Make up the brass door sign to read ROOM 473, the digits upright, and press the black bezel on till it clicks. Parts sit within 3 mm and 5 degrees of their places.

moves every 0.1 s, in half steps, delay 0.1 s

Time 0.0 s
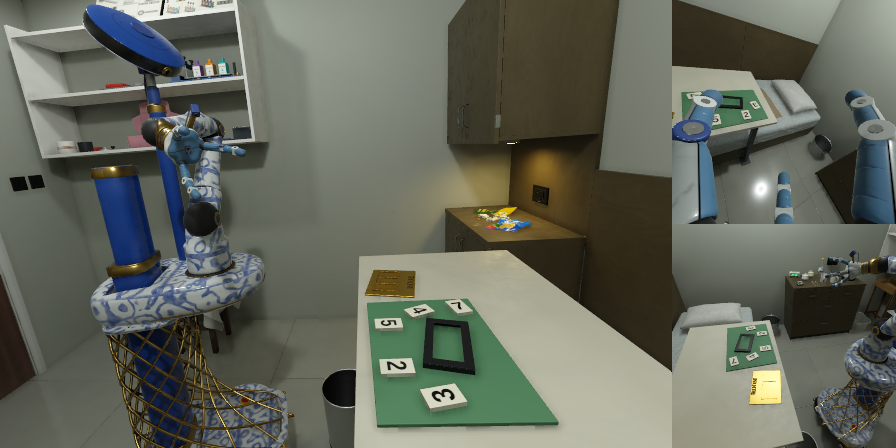C513 R430501428572532438432514428142t500418647i571541647m429541647e389477548

hold
B502496500
B508487500
B515475500
B522464501
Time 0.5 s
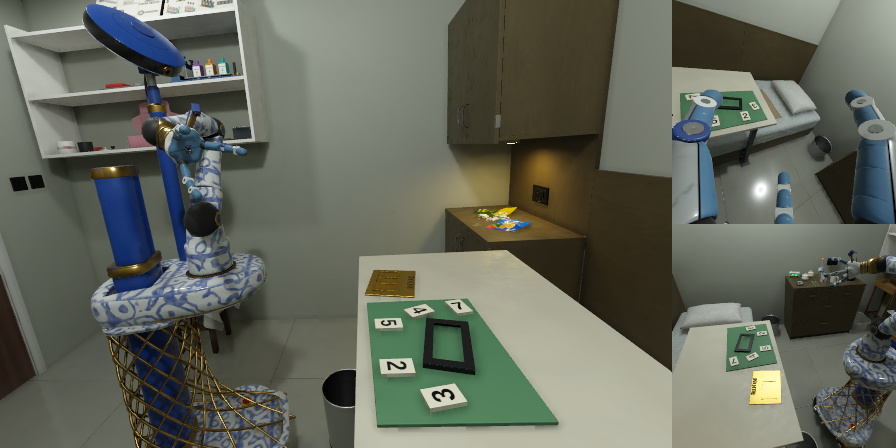C513 R433501423572532438432514428142t500418647i571541647m429541647e393477543

B527455501
B531450501
B532448501
B531449501
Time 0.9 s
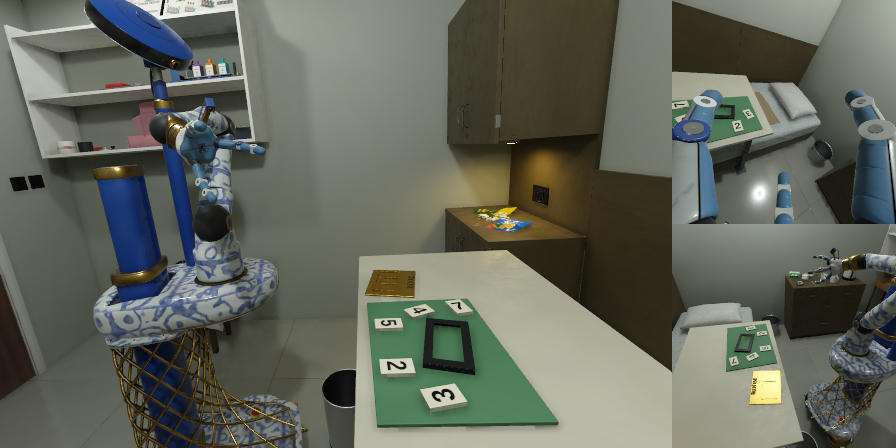C513 R447501407572532438432514428142t500418647i571541647m429541647e404477530

B527454500
B522462500
B517472500
B510485500
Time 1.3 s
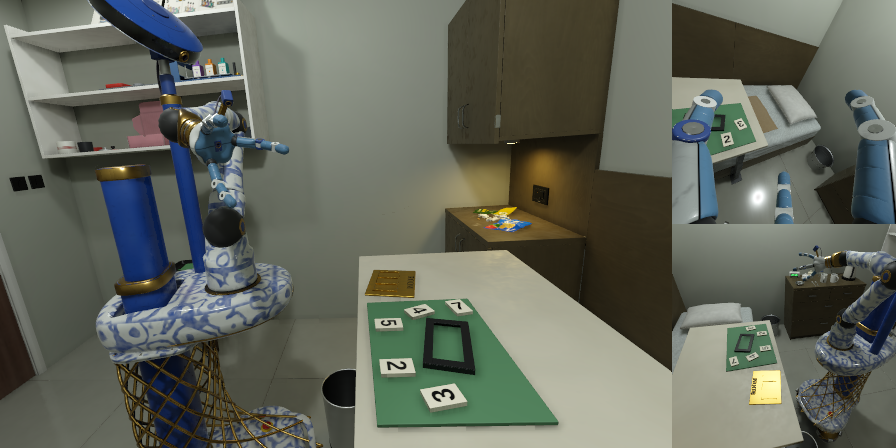C513 R461501391572532438432514428142t500418647i571541647m429541647e419477513

hold
hold
hold
hold
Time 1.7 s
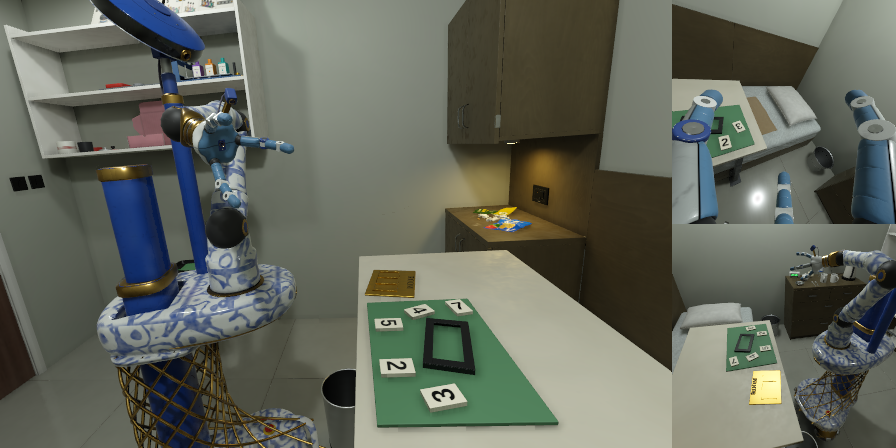C513 R463501390572532438432514428142t500418647i571541647m429541647e422477510

hold
R500500500503500501500
R508502497510502511500
R519508495523504523500
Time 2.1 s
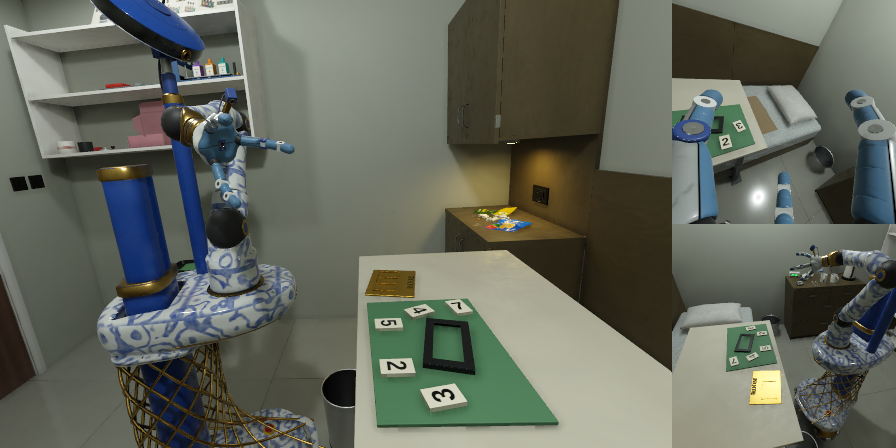C513 R463501390571534439432514428142t500418647i571541647m429541647e422477510

R536524489537508537500
R551542483547512547500e560474442
R566562476552516549500e560470420
R576578474551520545500e547468402
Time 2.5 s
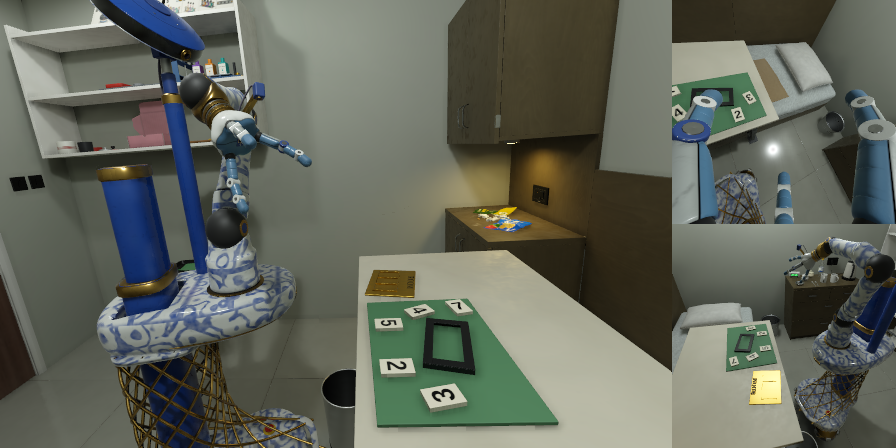C513 R473511387549573452422512439142t500418647i571541647m429541647e433472498

R578588474543520535500e530470395
R576592474533518526500e511474391
R570590476523516515500e496480395
R563588479515514507500e461482382
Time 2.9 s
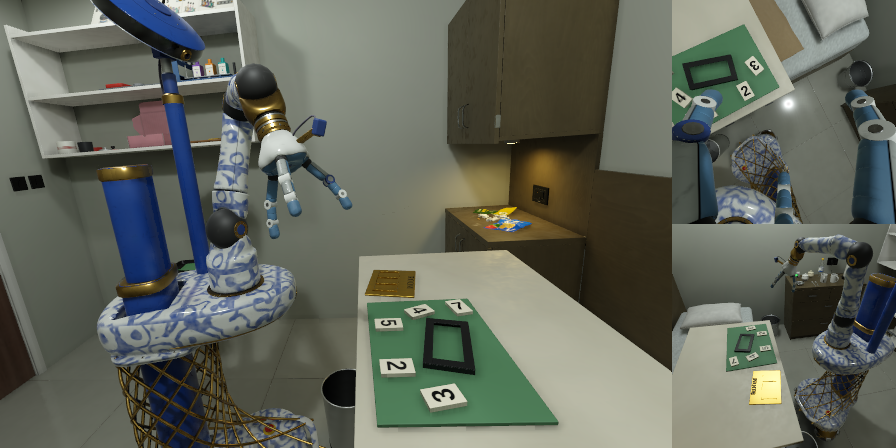C513 R488530381526591468412509453142t500418647i571541647m429541647e436466475

R557578486511512500500e410486348
R552562485506510493500e404504343
R550558486504508492500e452518375
R559572487505510496500e497528393
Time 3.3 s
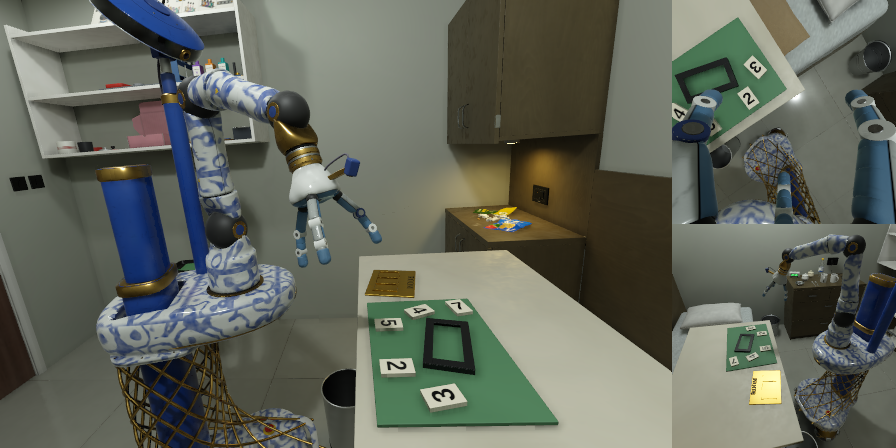C513 R499544377526592472409514462142t500418647i571541647m429541647e421466445

R567586484510512498500e528538390
R569596479515514501500e552552387
R571602478517516506500e571564391
R573602479520516514500e586578398
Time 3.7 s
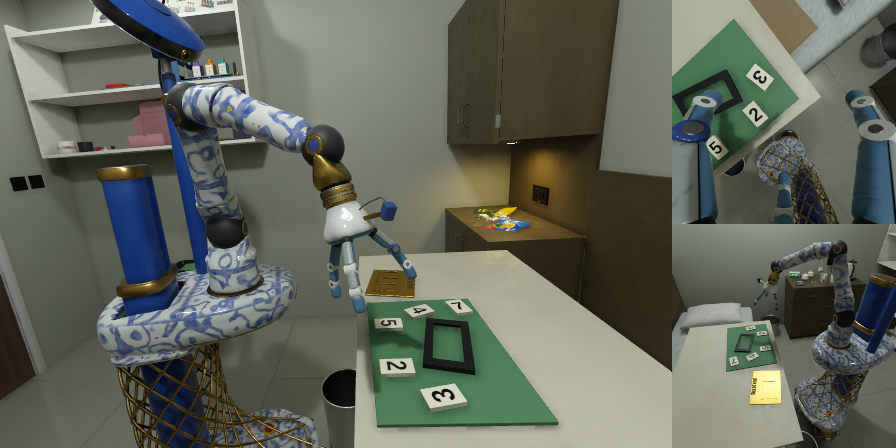C513 R511560374523595478406516471142t500418647i571541647m429541647e426473426

R572600480524516519500e601592410
R562594484525516523500e602600429
R551582488523514521500
R534566494517510517500
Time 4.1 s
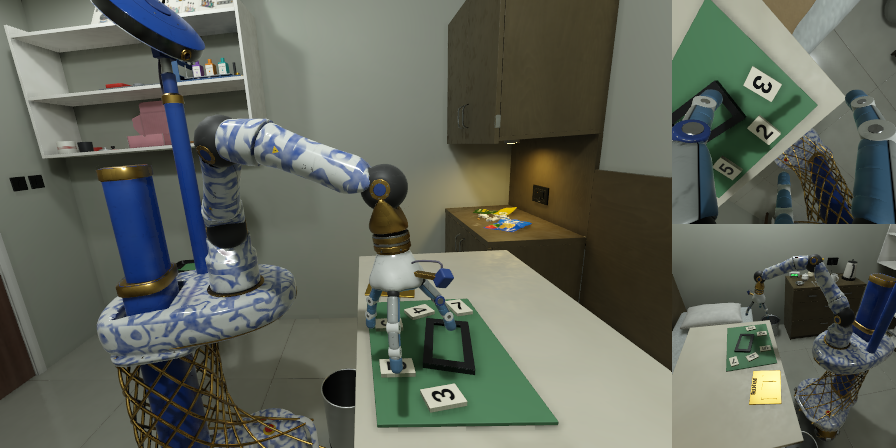C513 R525582369506600496401505487142t500418647i571541647m429541647e450497404

R518548498509504512500
R505528502502502506500
hold
R501502502500500500500
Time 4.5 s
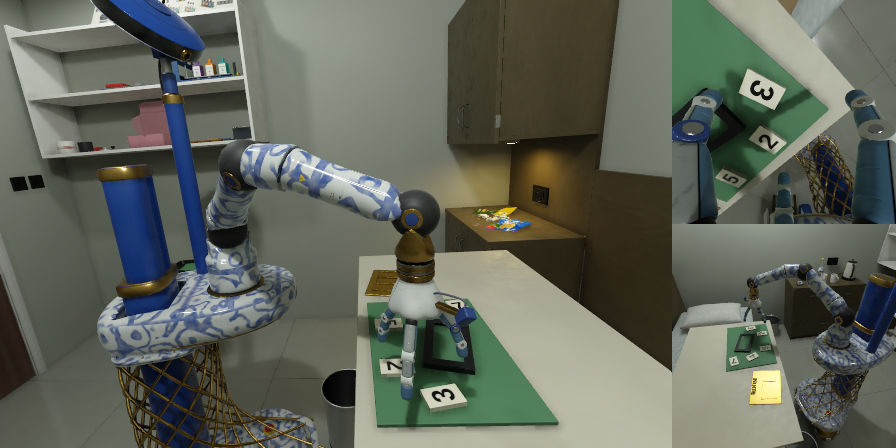C513 R527589369500600500401500490142t500418647i571541647m429541647e457504402

hold
R500500500
Rt500498499i494496501m506496501
Ri479488506m521488506
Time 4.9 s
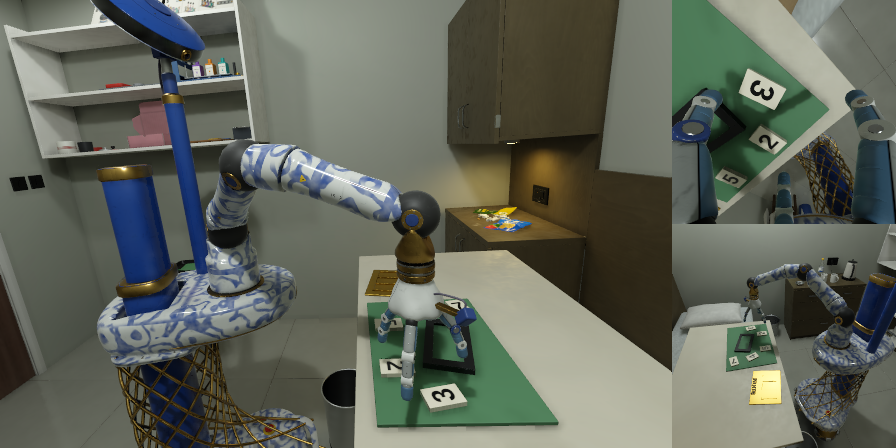C513 R528589369500600500401500490142t500418646i569540647m431540647e457504402

Rt500498499i475485506m525485506
Ri474485503m526485503
Ri474485500m526485500
Ri475486497m525486497
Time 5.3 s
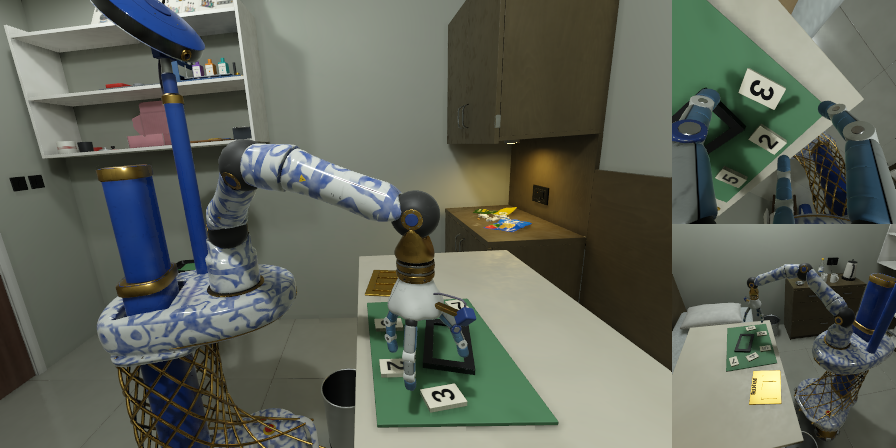C513 R528589369500600500401500489099t500416646i539522652m461522652e457504402

Ri477487495m523487495
Ri481489495m519489495
hold
Rt500499500
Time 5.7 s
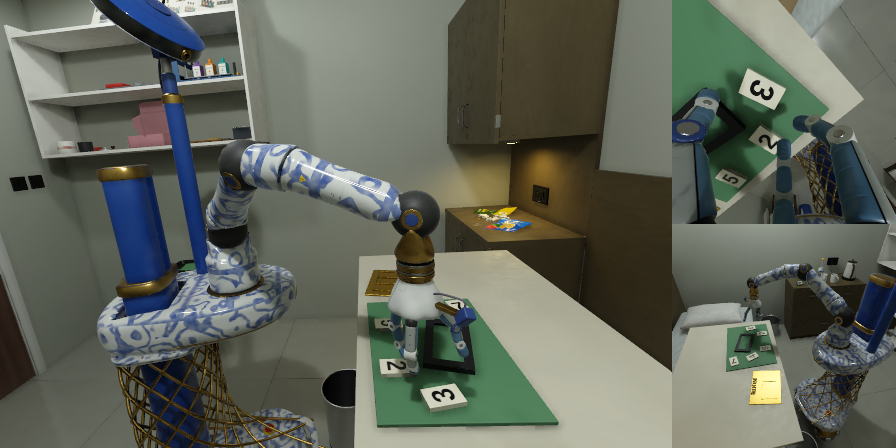C513 R528589369500600500401500489064t500415645i516509648m484509648e457504402

Rt500498499
Rt500498500
Rt500499500
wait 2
R502498499
hold
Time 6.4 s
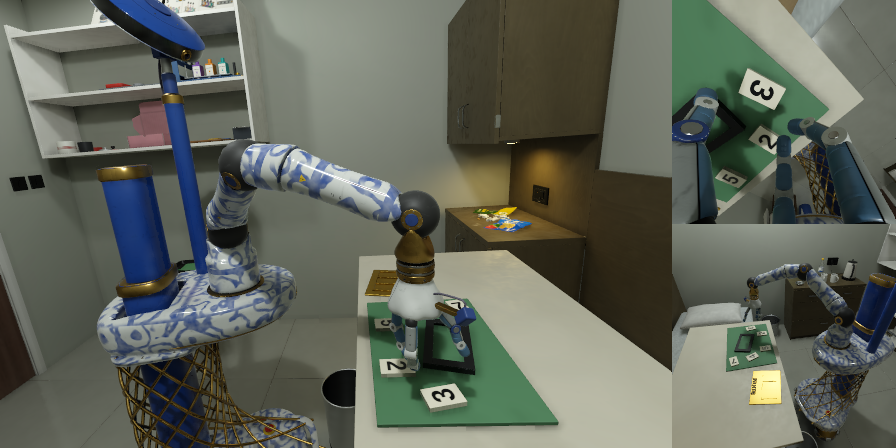C513 R528589369500600500401500489060t500414645i512507647m488507647e457504402

R500500500
hold
hold
R502516495500498500500
R504536492
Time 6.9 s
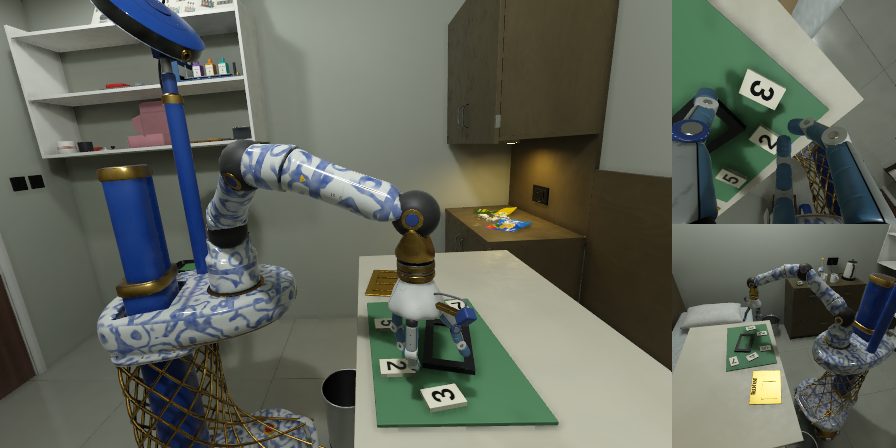C513 R528590369500600500401500489060t500414645i512507647m488507647e457505402

R507550489500498500500
R507554489500496500500e509534484
R507552489e509536484
R505548492499498498500
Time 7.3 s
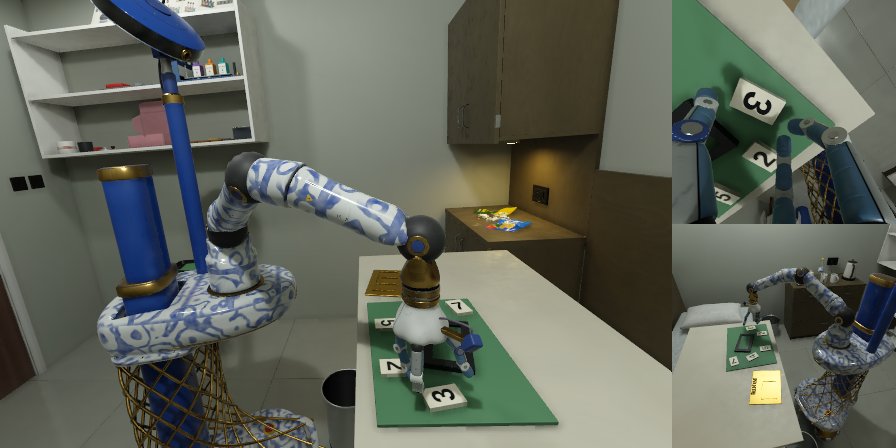C513 R529601366500600501401500487060t500414645i512507647m488507647e460512399

R504538494
R501528497
R500516500
R498510501
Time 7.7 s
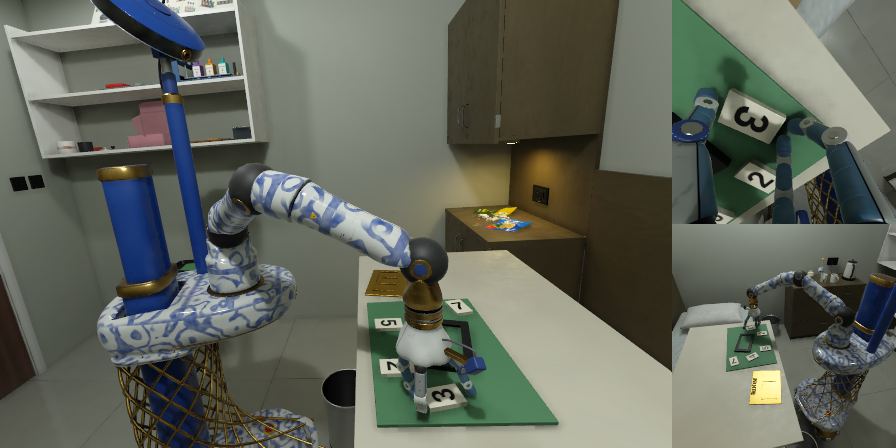C513 R530607365500600500401500487060t500414645i512507647m488507647e461515398

hold
R500500500
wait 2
Rt500513501
hold
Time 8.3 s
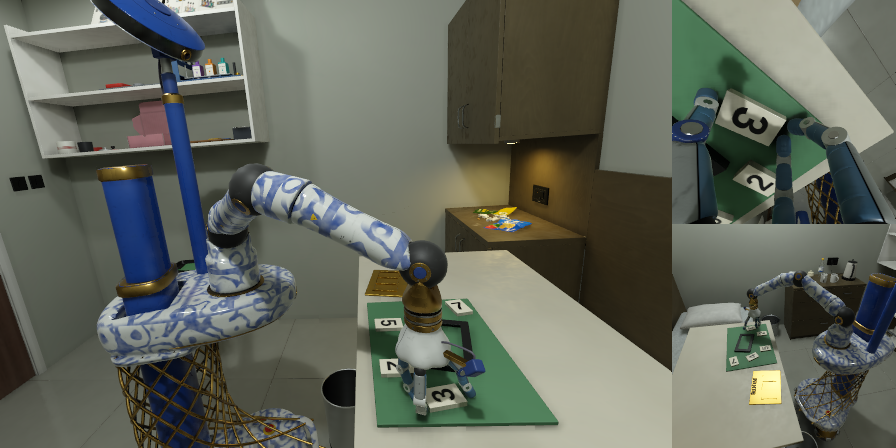C513 R530608366500600500401500487059t500414645i512507647m488507647e461515398

R500500500t500515501
Rt500516499
Rt500520499
Rt500520499i500497500
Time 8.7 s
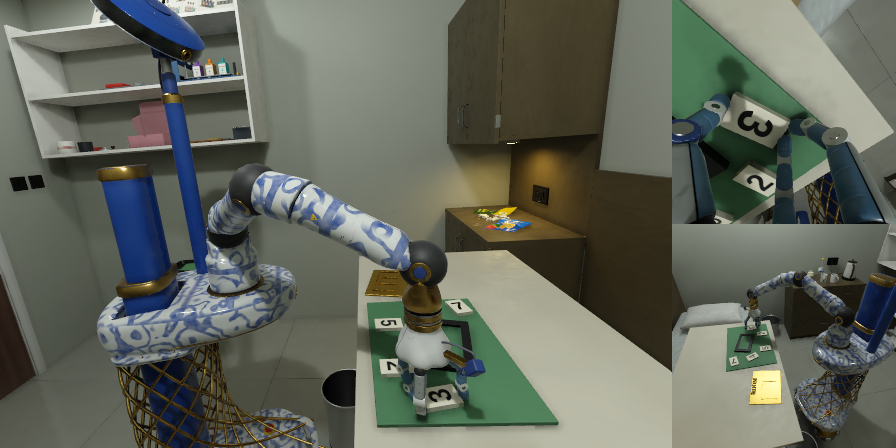C513 R530608366500600500401500487051t500428646i512508647m488508647e461515398

Rt500519501i500493499m500494499
Rt500516504i500488498m500489498
Rt500514506i500483496m500484496
Rt500516507i500480494m500481495
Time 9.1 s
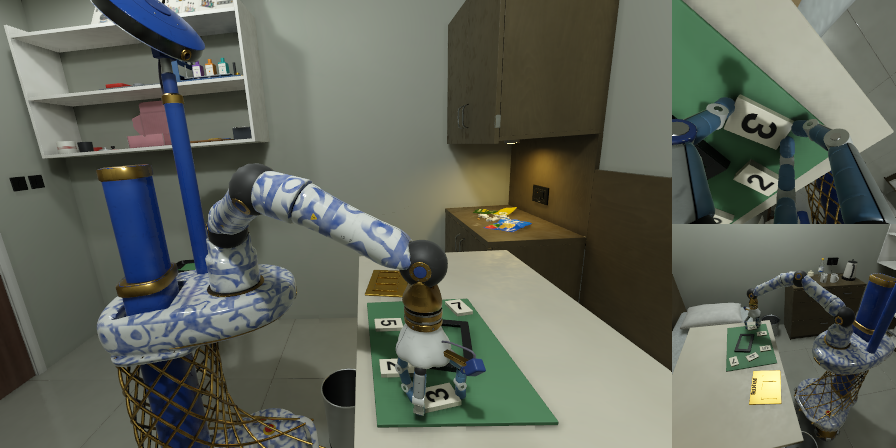C513 R530608366500600500401500487051t500432646i512511648m488511647e461515398

hold
hold
R503480508
R503456520498498501500
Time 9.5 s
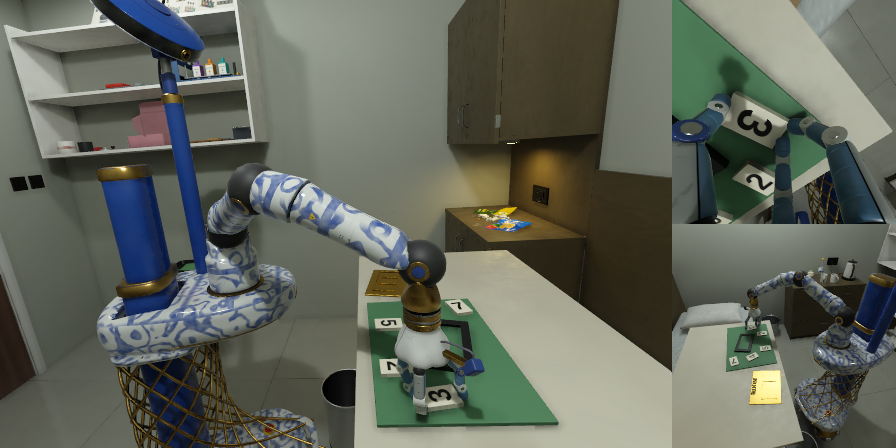C513 R529608366501600500401501487050t500427648i512505646m488505646e460514398

R503440550493488494500e476440522
R504438580489476487500e460418532
R504450603482460481500e455406544
R504464616477444477500e454406555
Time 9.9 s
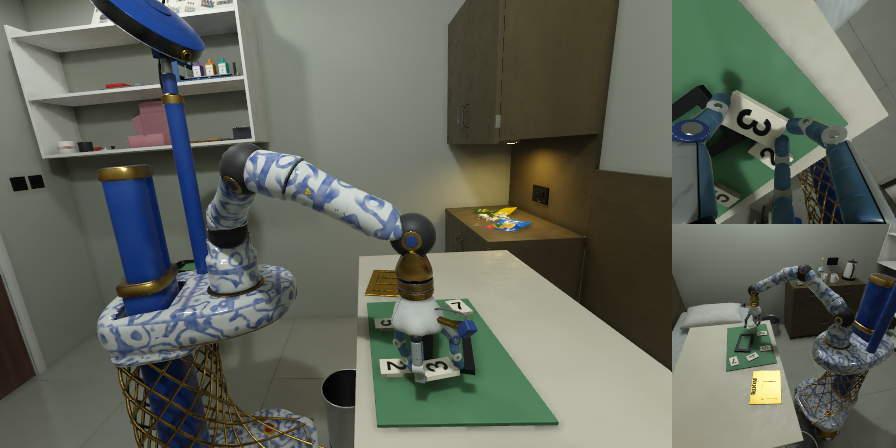C513 R531596378508600494404506474050t500426648i512505646m488504646e454498405

R504474620474436475500e462420559
R505480618475432479500e473436559
R508486621476428486500e485450557
R507490619478428491500e495462551
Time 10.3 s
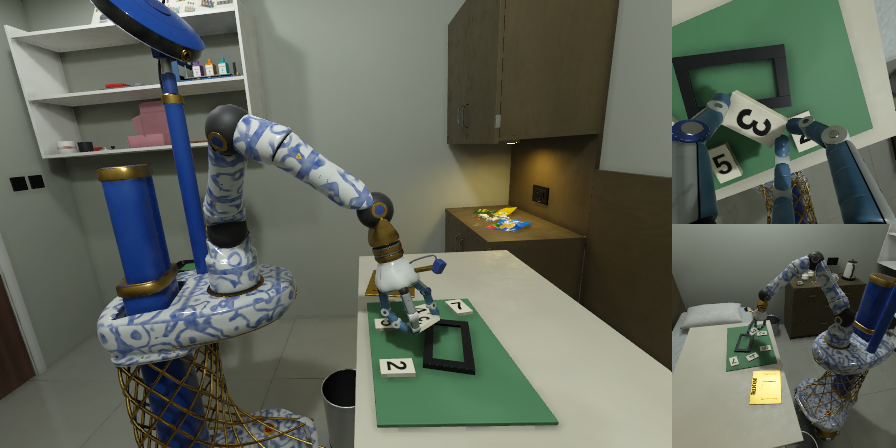C513 R533590403529594483428510431050t500426648i512504646m488504646e448483419

R509492618480428497500e502474540
R509494616482426502500e509488524
R511498615486424509500e515502505
R509500612490426512500e521516488
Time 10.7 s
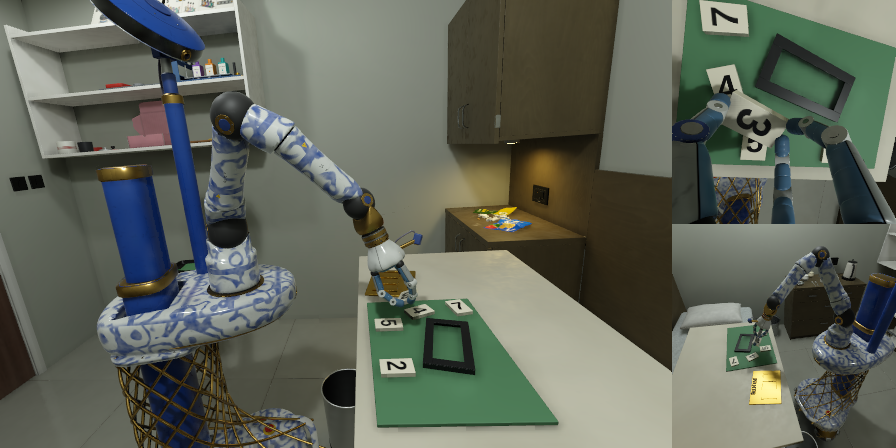C513 R535589428539591487474497403050t500426648i512504646m488504646e450479425

R510502609492426514500e528528477
R511502605493426515500e536538470
R511504600495424517500e547550466
R512508596499424515500e554558467
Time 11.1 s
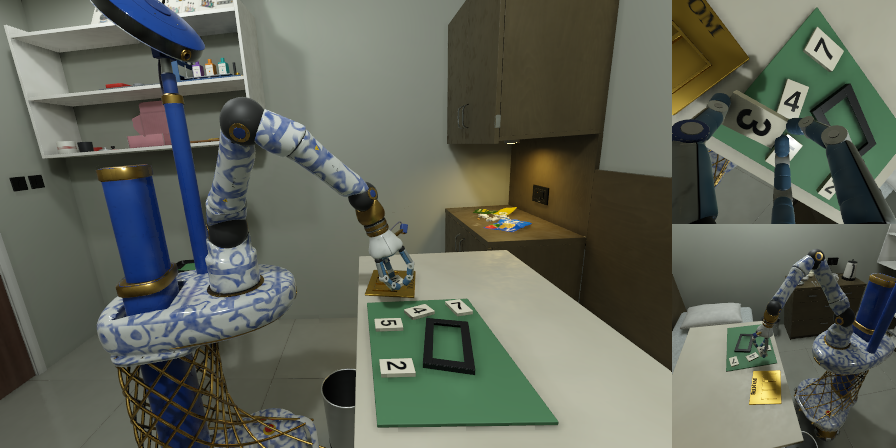C513 R537589452532595500529490405050t500426648i512504646m488504646e457487420

R510512592501424515500e560566472
R510516590504424516500e567572480
R511520581506426515500e571576489
R510524573507430514500e570578498
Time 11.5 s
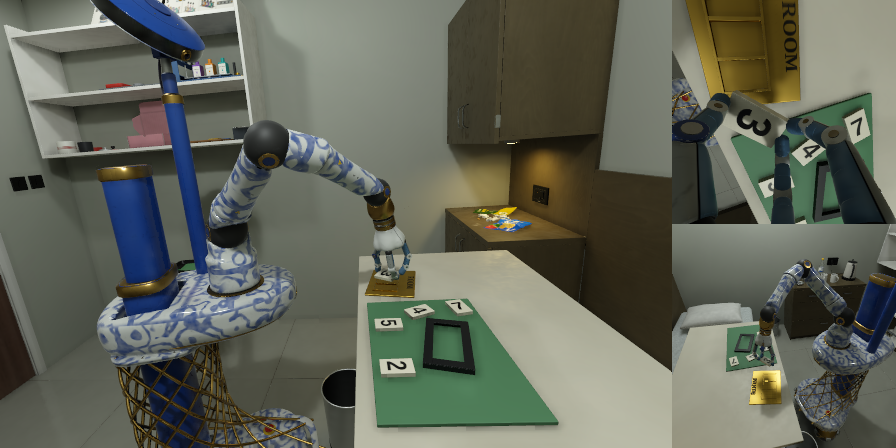C513 R539591469519597513571495430050t500426648i512504646m488504646e467497416

R507532559507440512500e561576503
R505538543507452508500
R503534525506468504500
R502526510503486503500
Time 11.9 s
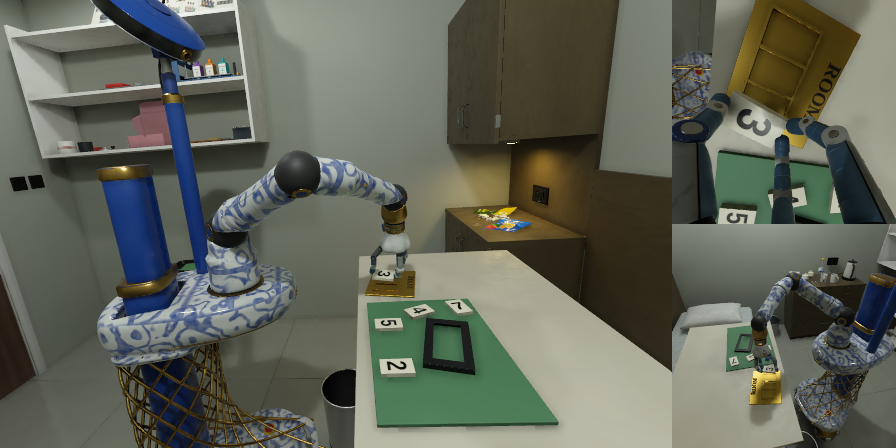C513 R540598482503597522594505467050t500426648i512504646m488504646e480513417

R501514502503496501500
R500506500
hold
R500500500
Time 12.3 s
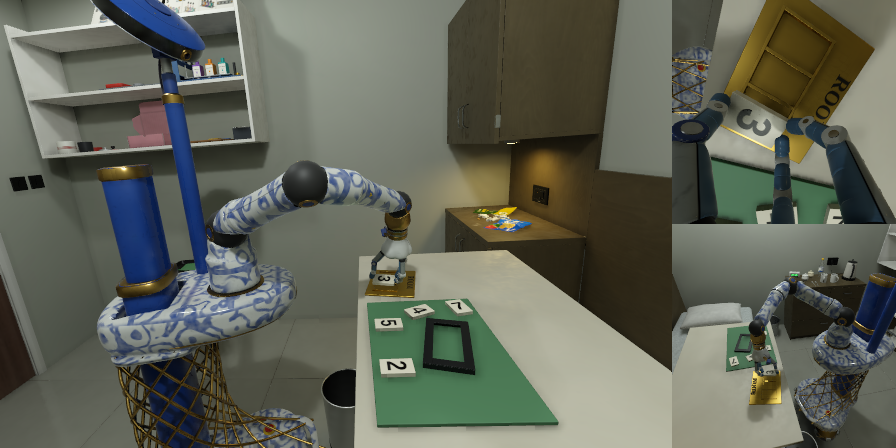C513 R540602483500597524596507474050t500426648i512504646m488504646e482516417

hold
hold
hold
R505506507499496503500
R507512514500494506500
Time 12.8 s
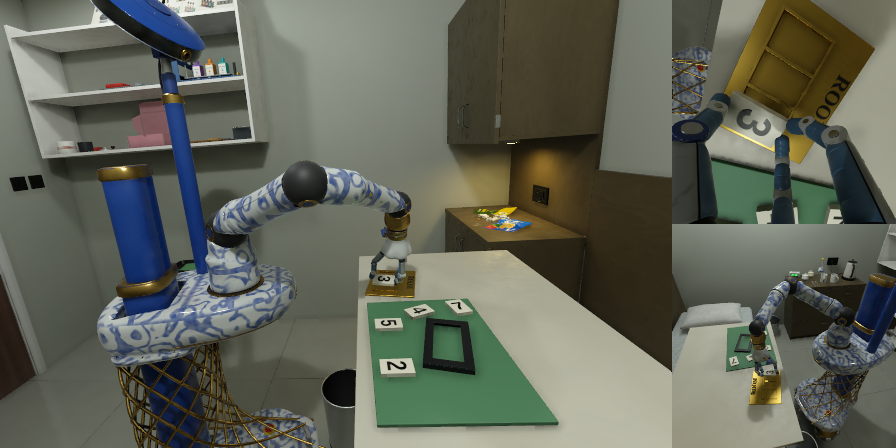C513 R540602483500597524596507474050t500426648i512504646m488504646e482516417

R505516513
R502514506
R500512500
R502510499
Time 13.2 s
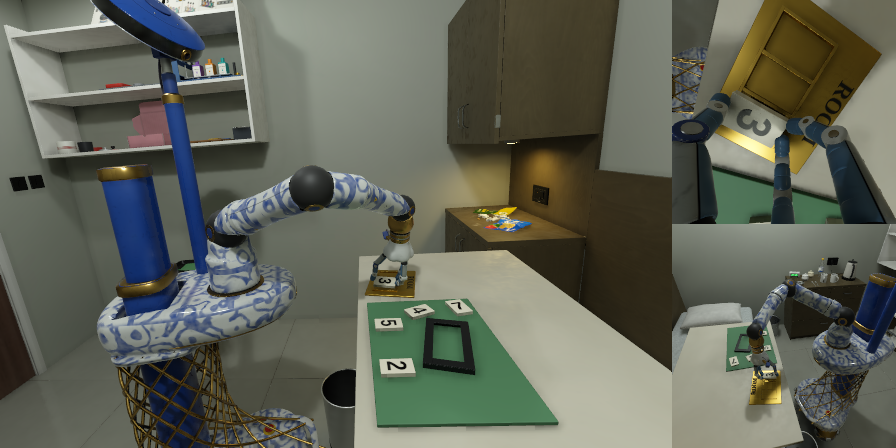C513 R541606485496597524597509476050t500426648i512504646m488504646e486520419

R503506497
R504502492497500499500
R502500495492498496500
R500500500487498494500
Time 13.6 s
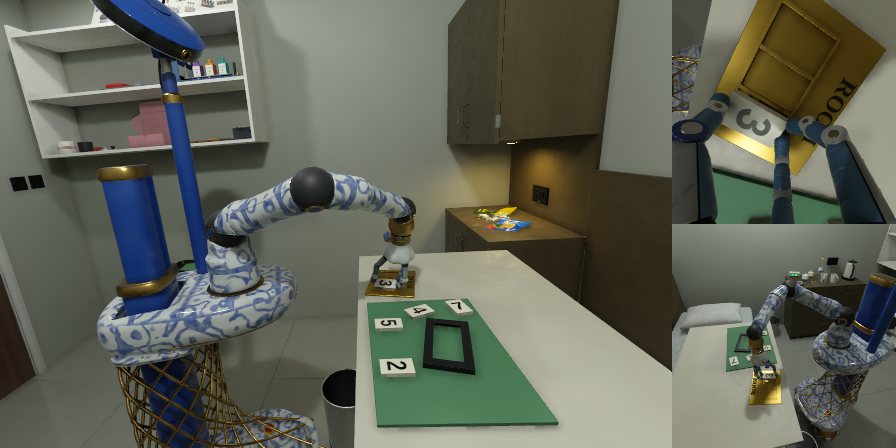C513 R542607485497597522597508477051t500425648i512504645m488503646e486519420

R500500500490500495500
Ri500506502m501506501
Ri499509503m501510502
Ri499510504m501511502
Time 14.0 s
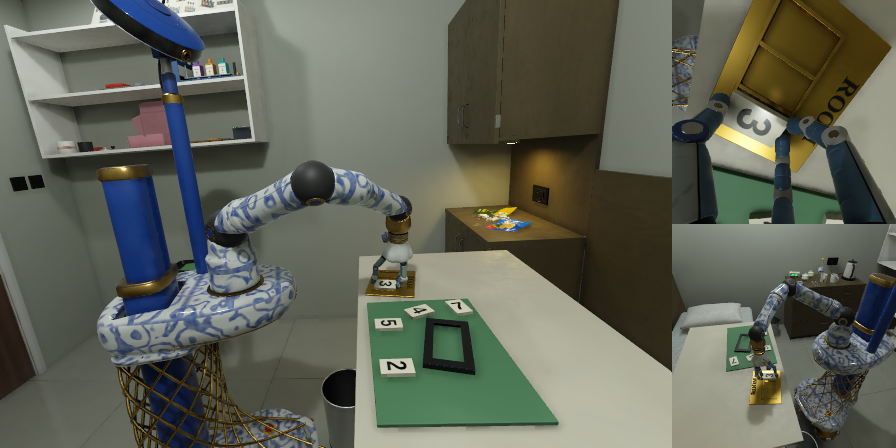C513 R541606485499598518597505476051t500429649i512510647m489509647e486517422

Rt500517502i500505502
Rt500514501i500497500m499499500
Ri500494498m497493500
Ri500490496m498490498
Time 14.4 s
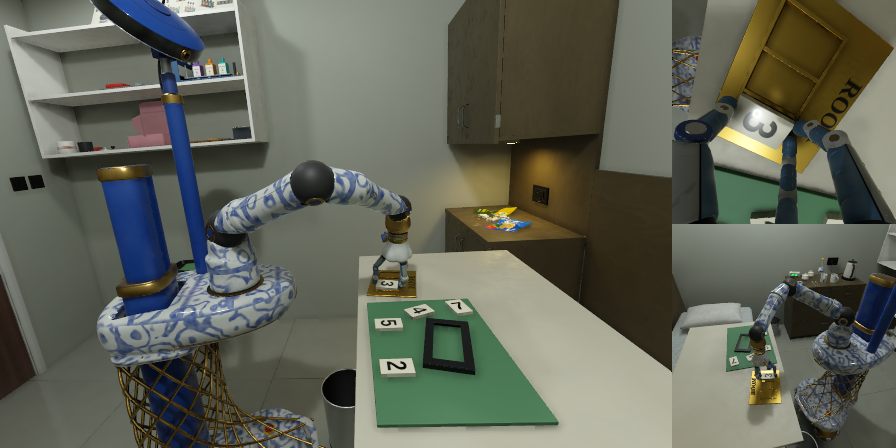C513 R541606485499598518597505476052t500432649i512512649m489513648e486517422

Rt500480494i501487494m497484497
Rt500488498i502484494m497480496
Rt500489498i501484494m498479495
Rt500492498i498492497m499480494
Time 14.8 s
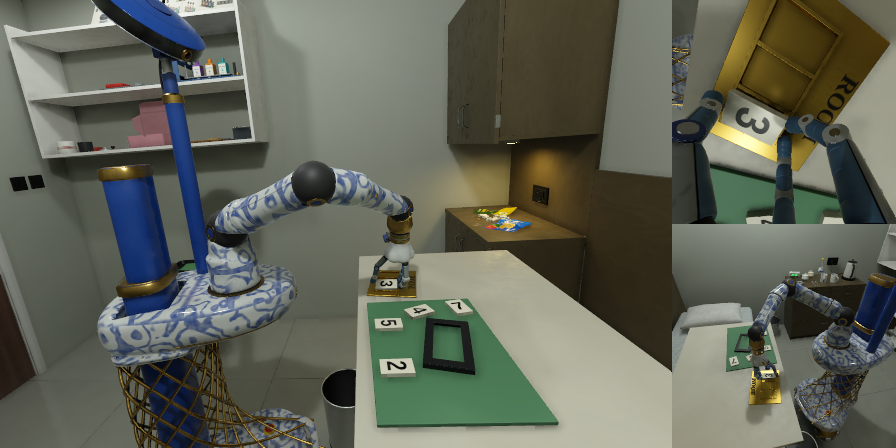C513 R543607484500598518597505476057t500418646i514500644m487505646e486517422

R492500503t500491497i496500501m501491497
Rt500490495i493509504m503499499
Rt500491495i490515503m506507501
Rt500494497i496512503m507513501
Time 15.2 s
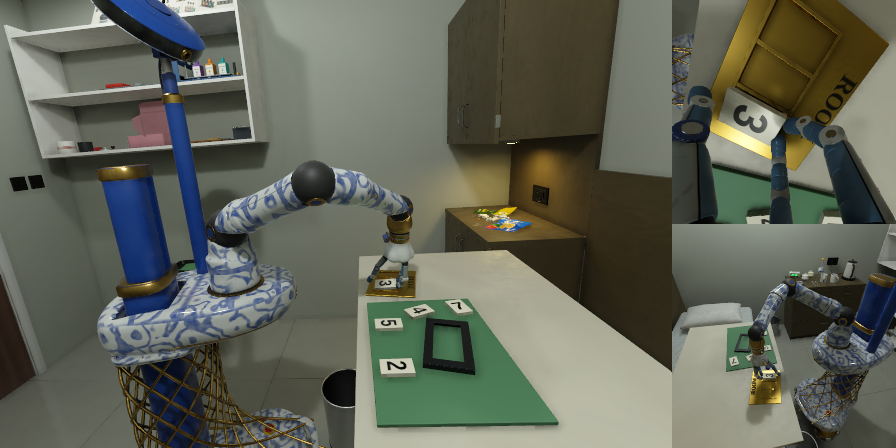C513 R542607484500598518597505476062t500406641i508507647m488502646e486517422

Ri503502501m505516502
Rt500503502i506496500m500506501
R500500500t500508504i504495499m496497500
Rt500509504m496493500
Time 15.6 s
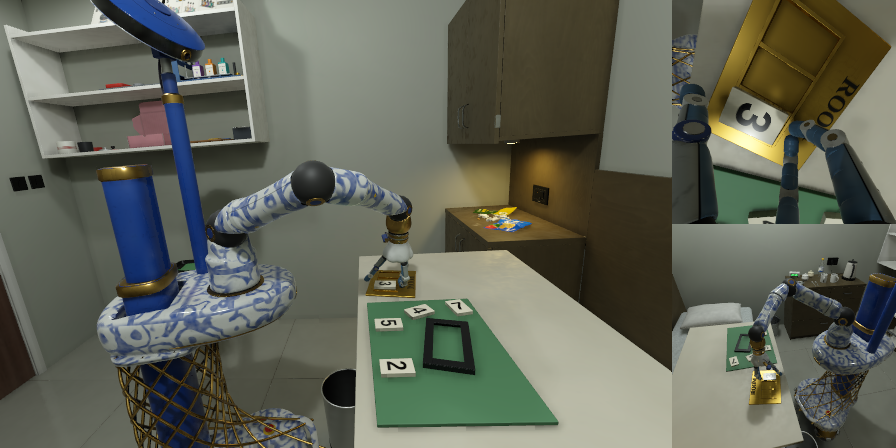C513 R542607485499598518597505476065t500407642i511508647m491512647e486517422

Rm497495500
R500494500
R500484500m499498500
R500480500e494496496
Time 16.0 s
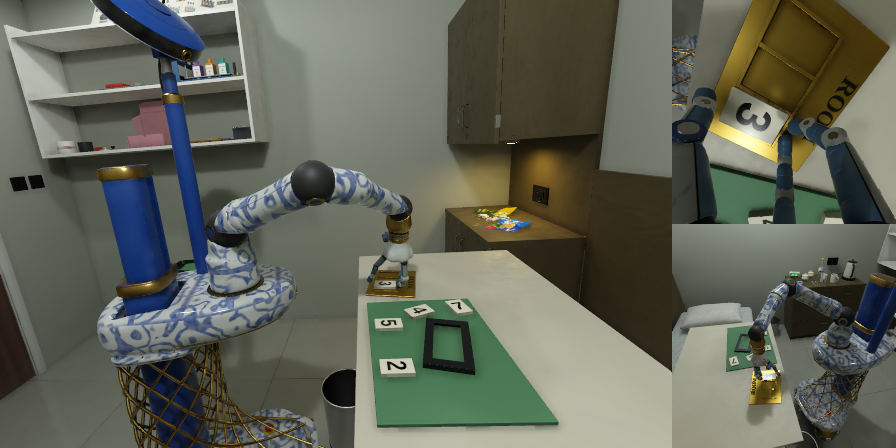C513 R542605485499598518597505476060t500413644i511507647m488507647e486516422

R500488500t500501501
R500496500
hold
hold
hold
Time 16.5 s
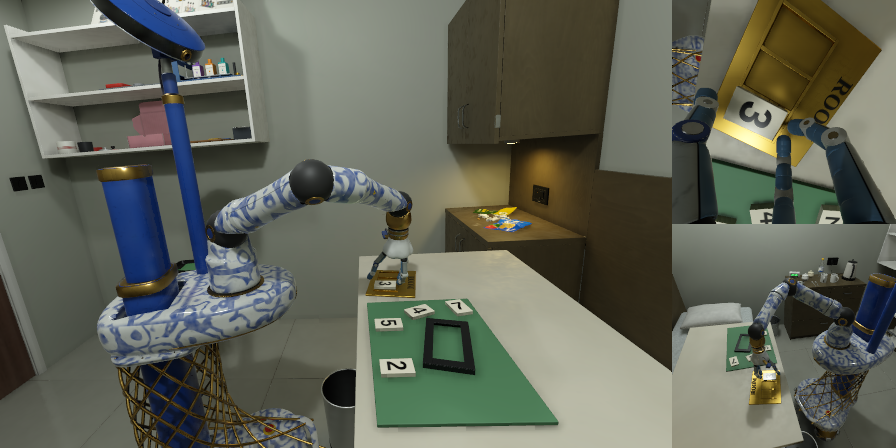C513 R542604485499598518597505476060t500414645i511507647m488507647e485516421

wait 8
R496486506496500500500
R493474515491500499500
R486476533478500499500
R481488547470500498500
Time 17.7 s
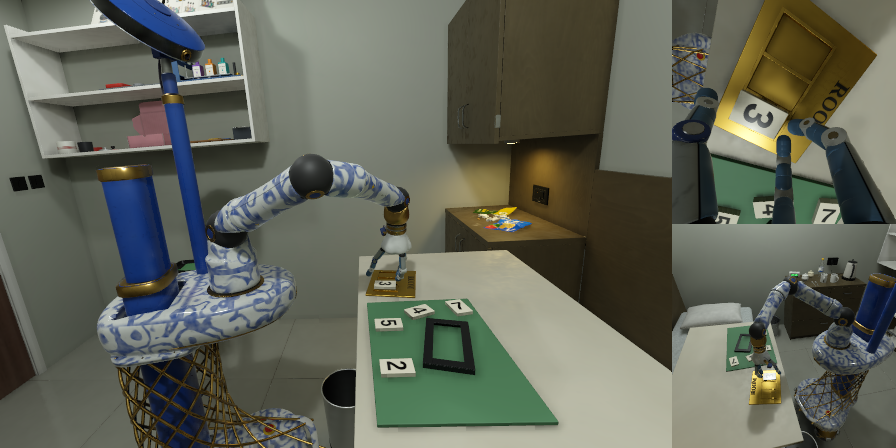C513 R540600488500599510597503476060t500414645i511507647m488507647e486511427

R479500553476500498500e522480566
R479508546490500497500
R487514528499500496500
R493514515
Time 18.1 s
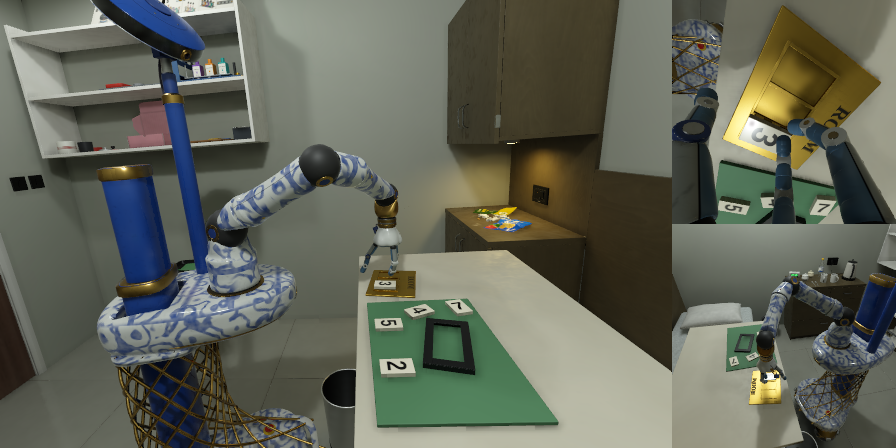C513 R537602497502600500597498476060t500414645i511507647m488507647e490509437

R496508508499500498500
hold
hold
hold
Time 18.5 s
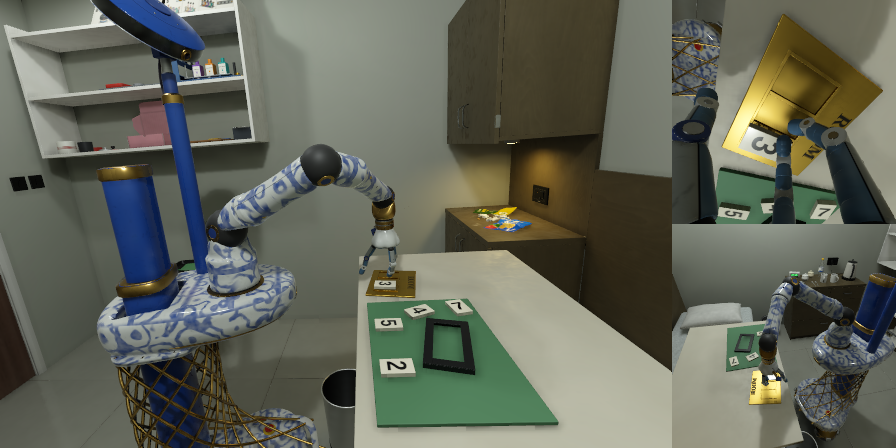C513 R536603498502600499597497476060t500414645i511507647m488507647e490509438

R500508500
R500516500
R500516500
R500510500
R499504498
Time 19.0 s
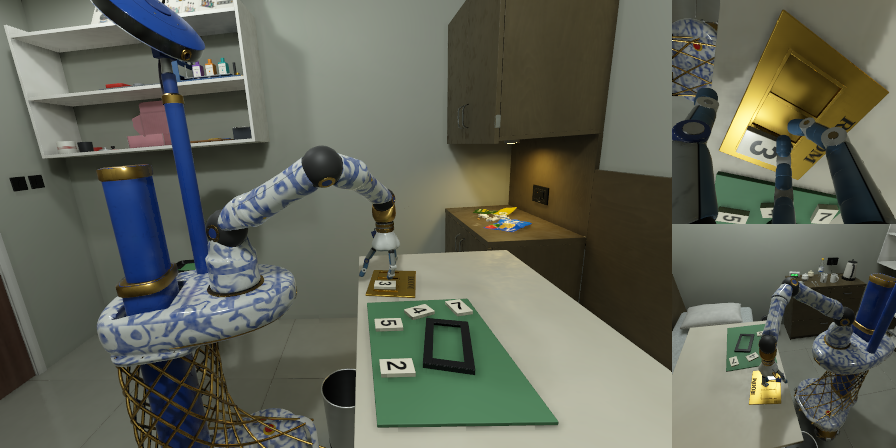C513 R536605498502600499597498476060t500414645i511507647m488507647e491510438

R498500494
R497500492
R498500494
R500500494
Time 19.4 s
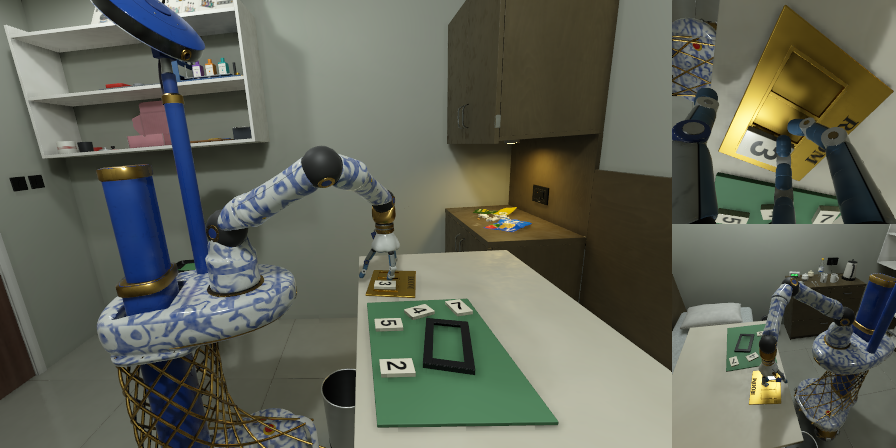C513 R536606497502600499597497476060t500414645i511507647m488507647e491510437

R500498494
R497498492
R498500494
R499500496
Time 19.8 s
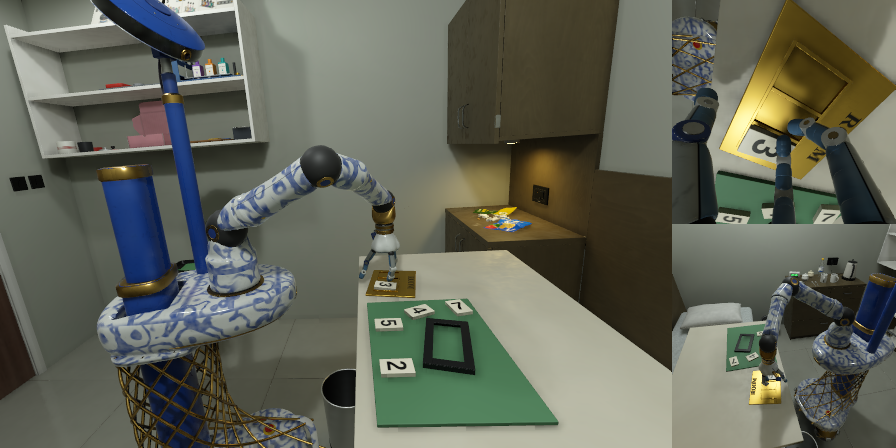C513 R536606496502600499597497476060t500414645i511507647m488507647e490509437

hold
hold
hold
R508484488501500502500
R519472476501502504500
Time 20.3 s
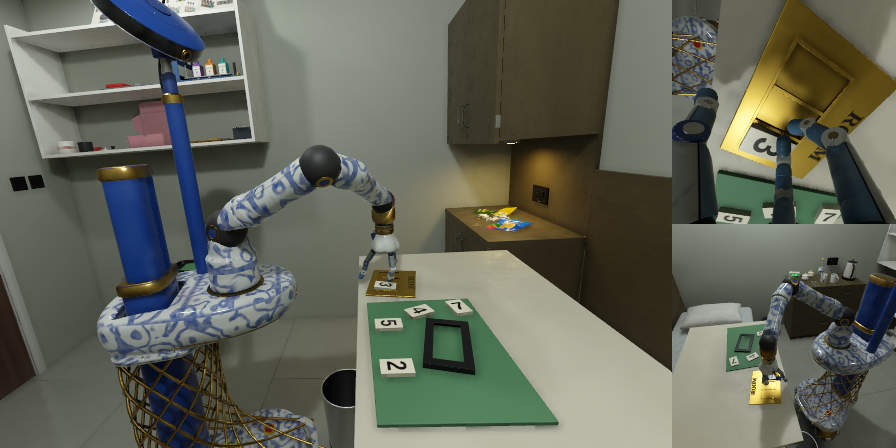C513 R536605495502600499597498476060t500414645i511507647m488507647e489509436

R529474462501502504500e494508479
R533486456e499514479
R525498463501502502500
R514504480
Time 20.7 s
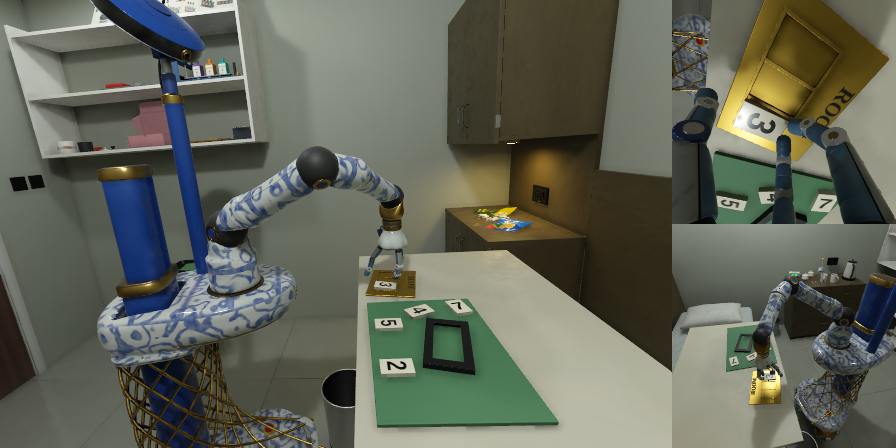C513 R541601487500600500597500475060t500414645i511507647m488507647e488510431

R507504491
R504502494
hold
hold
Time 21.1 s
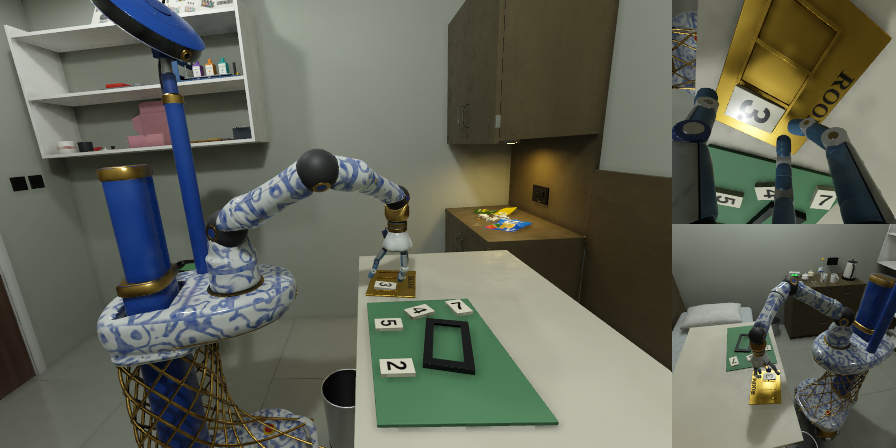C513 R543602485500600500597500474060t500414645i511507647m488507647e488511431

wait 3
R499496496499500498500
R499492492
R498500494499500496500
R499512496
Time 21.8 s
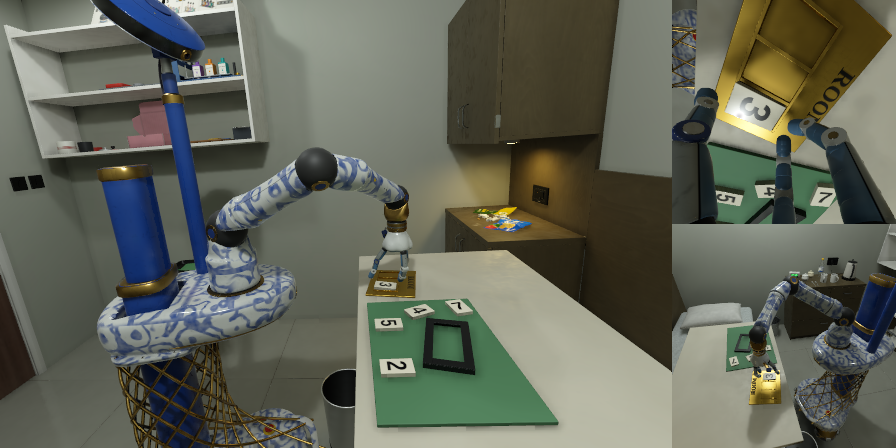C513 R543601484501600500597499474060t500414645i511507647m488507647e488510431

R499510498499500498500
R500504500
hold
hold
